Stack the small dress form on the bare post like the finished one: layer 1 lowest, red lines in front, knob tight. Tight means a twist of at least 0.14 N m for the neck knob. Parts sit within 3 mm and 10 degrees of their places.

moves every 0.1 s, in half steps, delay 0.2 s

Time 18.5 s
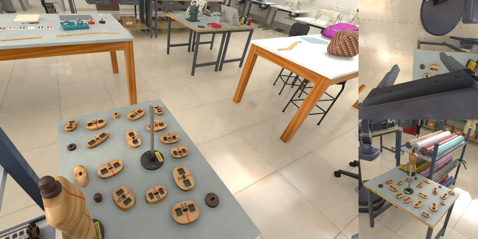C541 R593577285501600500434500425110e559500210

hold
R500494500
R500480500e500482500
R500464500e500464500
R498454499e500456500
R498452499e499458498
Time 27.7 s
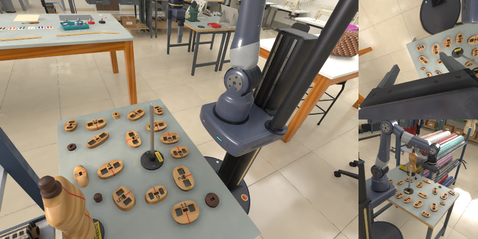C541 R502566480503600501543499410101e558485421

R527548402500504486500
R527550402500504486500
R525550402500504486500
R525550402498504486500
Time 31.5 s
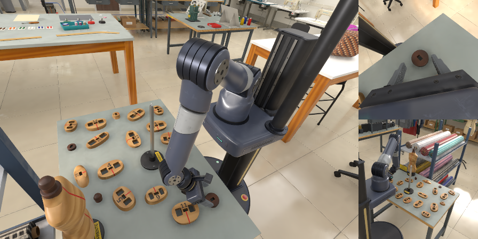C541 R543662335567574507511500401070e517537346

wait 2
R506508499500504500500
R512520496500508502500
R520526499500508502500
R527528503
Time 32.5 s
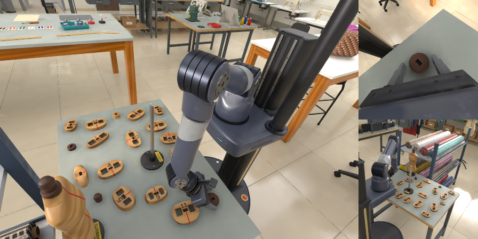C541 R549670334566575504506500400070e518542343

hold
hold
R500500502500500500460
R500500502500500500460
R500498502500500500460
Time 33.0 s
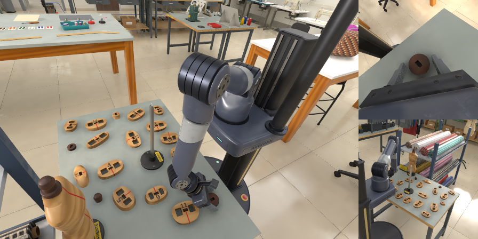C541 R550670335566575504506500400070e518543342

R500498502498500500460
R500498502498500500490
R500498502500500500490
R500498502500500500490
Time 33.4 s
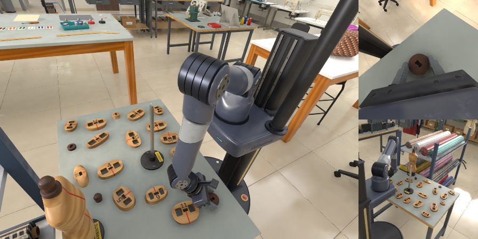C541 R550671335566575504506500400054e518543342

hold
R500496502
R502492502
R502480502
R500464502
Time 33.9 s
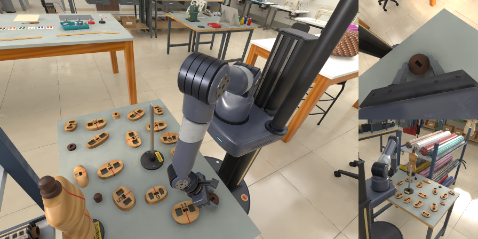C541 R550670335566575503506499400054e518543342

R493444507500506500500
R482422516500518500500
R473412528498528500500
R470418534498534500500
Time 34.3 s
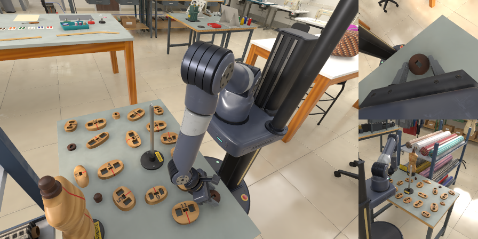C541 R549663335566575502504499400054e519536345

R468426534498536500500
R464428535500536500500
R462426535500536500500
R462424533498538500500
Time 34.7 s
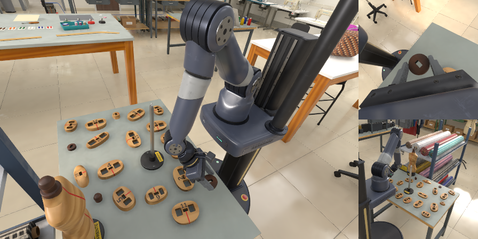C541 R542643342563575483476498403054e518515366

R462424533498538500500
R462424533500536500500
R460426534500536500500
R458426536500538502500
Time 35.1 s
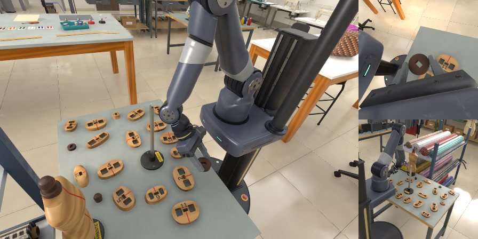C541 R534629349557575467452497412054e522504381

R458428536500536500500
R456430534498536500500
R450430535498538500500
R448432535500538500500
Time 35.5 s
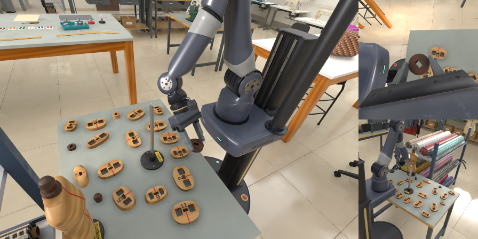C541 R525612356545576452430497429054e534492397

R446434533500536498500
R442436536500536498500
R440440536498536498500
R438446534498536498500
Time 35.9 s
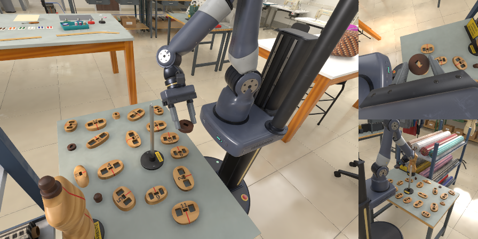C541 R514597364530575441413497452054e548487407

R432452535500538498500
R430462537500538498500
R426472538500536498500
R426486538502536498500
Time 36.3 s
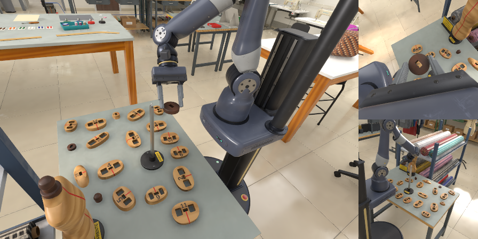C541 R500585372513575435402498478054e555485410

R441506530502530498500
R468528516500516500500
R489532506500506500500
hold
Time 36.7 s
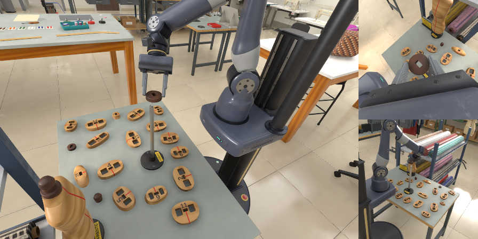C541 R485582380497575434400500504054e552486412

hold
hold
hold
hold
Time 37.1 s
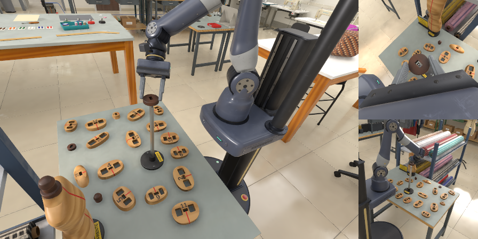C541 R484586380496575434400500507054e549486412

R502500500
hold
hold
R500500500
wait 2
R502500498500500502500
R504502497500498502500
R502504498
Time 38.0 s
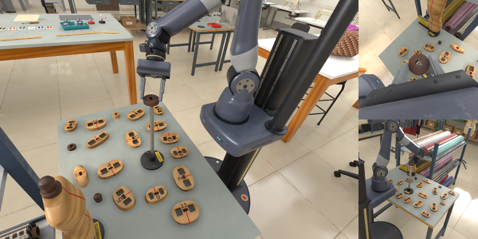C541 R484586380496575434400500506054e549486412

R500508500
R500510500
R500512502
R500512502
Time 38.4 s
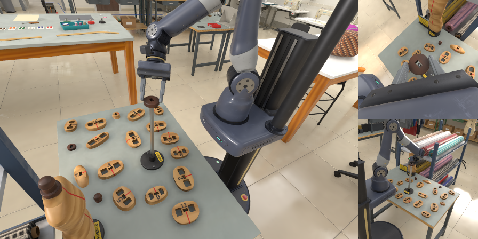C541 R484588380496575434400499505054e548487412

R500510500
R502510500
R502512500
R500510502
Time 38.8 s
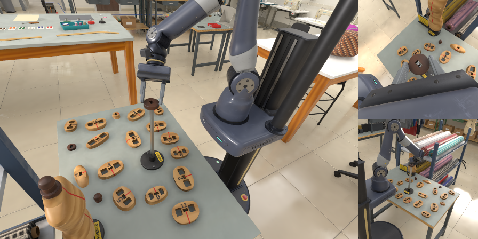C541 R484590380496575434400499505054e546487412

R500506502
hold
R500500500
hold
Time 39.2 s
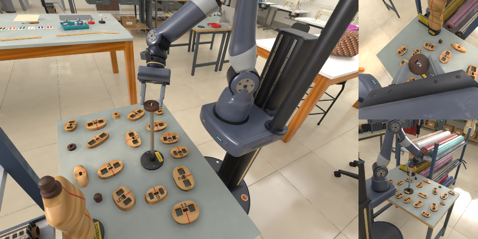C541 R484592380496575434400499505054e545488413

R500502500
R500518500
R500542500
R500570500
R500592500
R500604500502500500500
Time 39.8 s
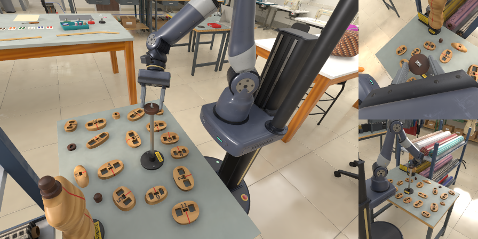C541 R484597380496575434400499505054e541489413

R500606500
R500604502
R500606500
R500606500
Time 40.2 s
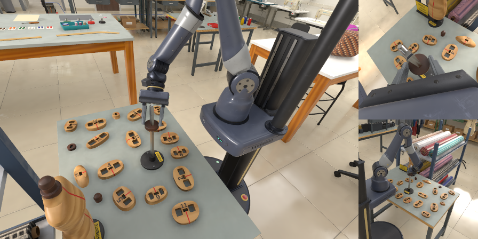C541 R484621379496575433400499505054e516502416

R500606500
R500602500
R500596500
R500572500502500502500
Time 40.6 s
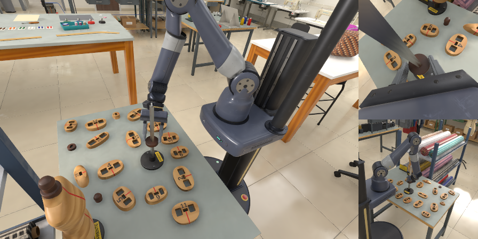C541 R484642379496574433400499505054e501516417

R500544500
R500524500
R500514500
R500508500
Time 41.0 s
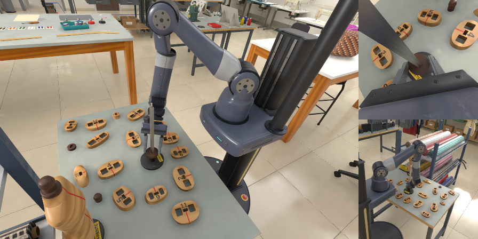C541 R483658379496575434400498505054e491530418

hold
hold
R500500500500502500516
hold
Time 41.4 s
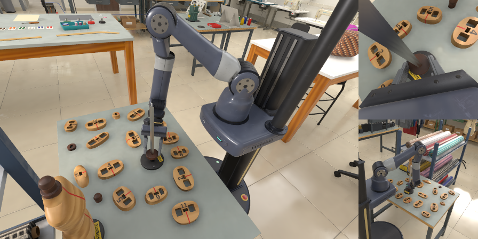C541 R483660379496575434400498505054e490533418

hold
hold
hold
hold
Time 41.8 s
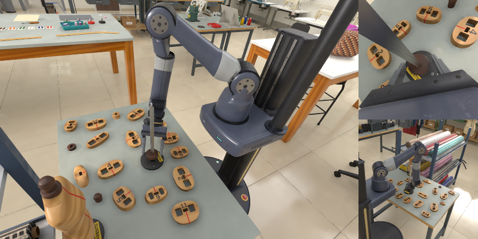C541 R483661379495575434400498506070e490533418

R502498502
hold
R501492506
R502480516
R503470526
R504464532
R502468528
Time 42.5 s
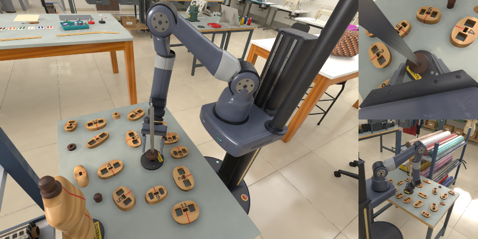C541 R483659381495575434400498506070e491531419

R502482516
hold
hold
R505502526500492500463
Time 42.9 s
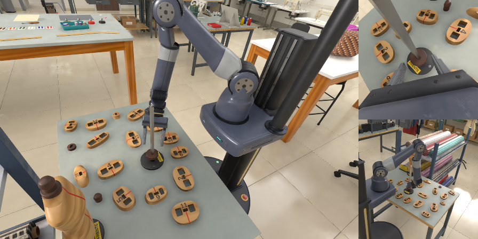C541 R484653387495575434400498506070e495525424

R509508555500486500500
R512514579500480500500
R516518591498474500500
R517518597500470500500
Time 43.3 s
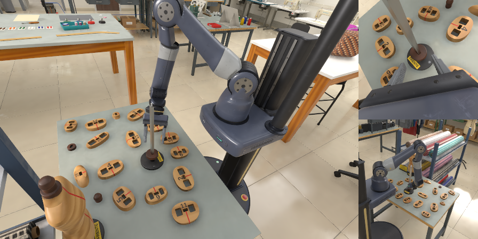C541 R485654392498575434400498501070e496526429

R517520599500470500500
R517520599500470498500
R517518595500470498500
R514514579502474498500
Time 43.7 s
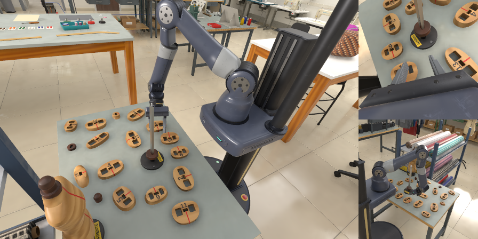C541 R488658413512575435402498480052e498532444

R512510559502482498500
R506506529502490500500
hold
R500500500
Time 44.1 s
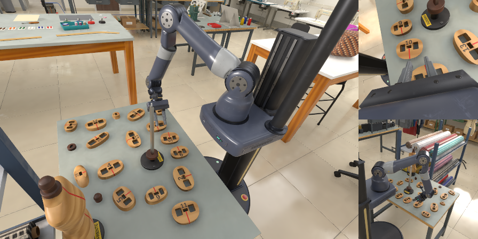C541 R492661431525574438407500462033e500537454

R500498500500500500500
hold
B500499500
B502491500
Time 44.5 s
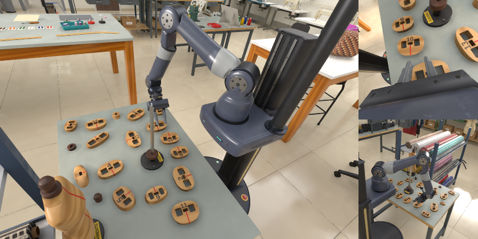C541 R492661432526575439408500461033e500538454

B505477501
B507467501
B507468501
B504480501
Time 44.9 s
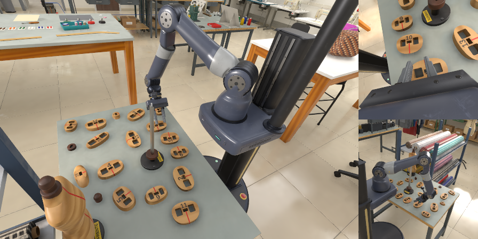C541 R489661435526575439408500461033e497538457

hold
R505498495
hold
hold
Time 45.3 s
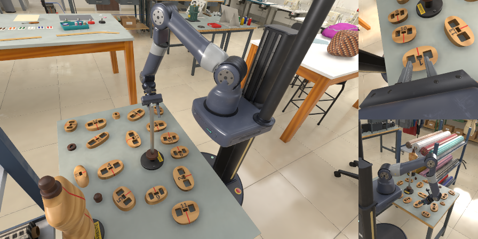C541 R483661443526575439408500461033e491538465

hold
hold
hold
R491488511
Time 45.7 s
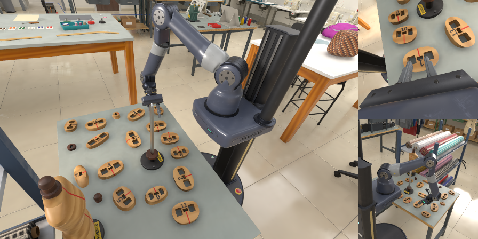C541 R483661443526575439408500461033e491538465

R486482520
R495498507
R506520485
R506518483
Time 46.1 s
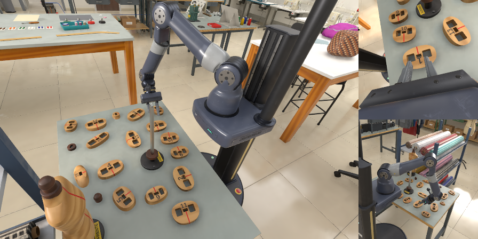C541 R481659446526575439408500461033e492537465

R503506494
hold
hold
R508516485
R512532470
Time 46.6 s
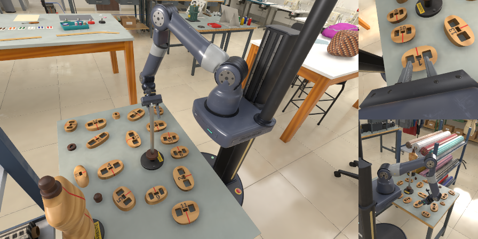C541 R482662443526575439408500461033e490539465

R514536468
R511530474
R508518483
hold
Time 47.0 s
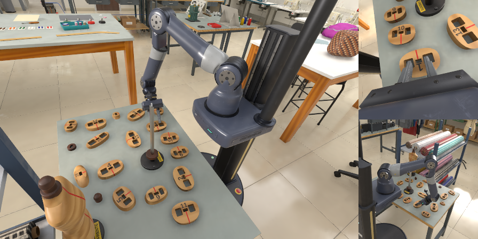C541 R484668439526575439408500461033e488543463

hold
hold
R500500500500498500467
hold
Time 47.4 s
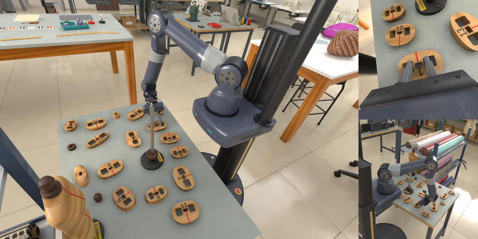C541 R485670436526575439408500461033e487545463

R502498500
hold
hold
R500498500
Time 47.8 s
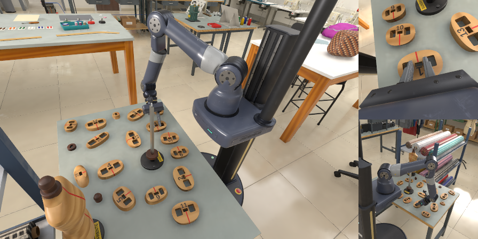C541 R485670436527575439408500460027e487545463

R500484500
R500462500
R499436492498496500500
R493414481498484500500
R490404471498474500500
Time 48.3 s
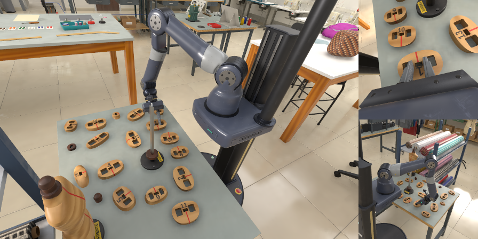C541 R485666437527575439408500460027e488541462

R487404463496466501500
R485408462494462501500
R483408462496462501500
R487408461496464501500
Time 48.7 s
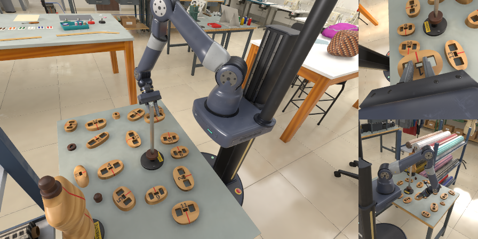C541 R483647431537574444417499445027e491526451

R489406459496464501500
R489406461496462499500
R489406461494462499500
R487406461494462501500
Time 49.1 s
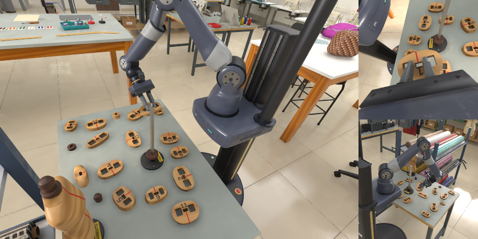C541 R479626422551573454436497424027e496514438

R483406464494464503500
R481406464494464501500
R481406462494462501500
R488418457494464501500
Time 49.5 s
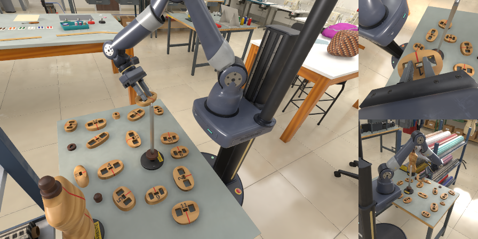C541 R476606414561573468460494409027e502506427

R500434454494464499500
R509452448494462497500
R519470447496464497500
R527480446500464498500
